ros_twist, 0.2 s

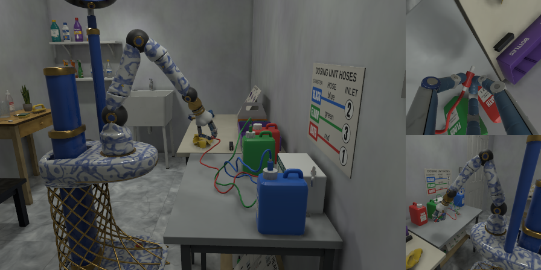R 492 179 132, 42 29 -86, 81 30 50, 6, tips 0 -23 144, 5 1 147, -4 2 147. Base. Camera 531 -1224 529, -6 96 -27, 100 6 -2

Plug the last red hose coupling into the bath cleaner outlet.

twist: {linear: {x: 0.121, y: 0.007, z: 0.093}, angular: {x: -0.50, y: -0.39, z: 0.22}}
gripper: {position: 0.043}
thumb: {thumb_x: 0.000, thumb_y: 0.031, thumb_z: -0.026}
index: {index_x: -0.025, index_y: -0.015, index_z: -0.060}
middle: {middle_x: 0.025, middle_y: -0.020, middle_z: -0.060}
cmd_vel: {linear: {x: 0.000, y: 0.000}, angular: {z: 0.00}}
